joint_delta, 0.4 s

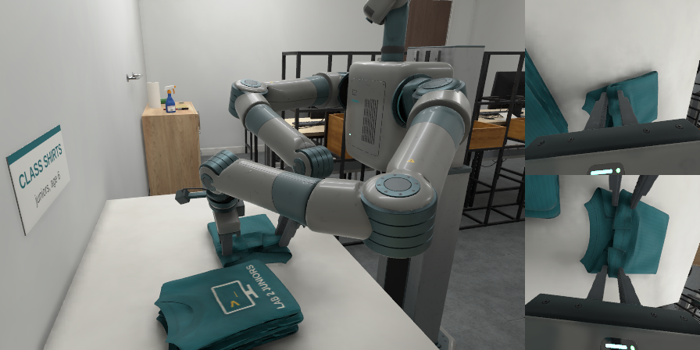R joints 91 -21 -108 88 -87 99 104, 422 145 42, 11 -44 -89, 5 -89 45, 24. L joints 70 46 -77 104 -85 72 55, 573 152 43, -7 -45 -89, 5 -89 45, 25. Torso joints 626. Base. Camera 680 928 489, -24 -92 -32, -97 25 0

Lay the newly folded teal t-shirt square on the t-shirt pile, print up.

R497563537583449416532513 L552460456505445591579514 B500500500
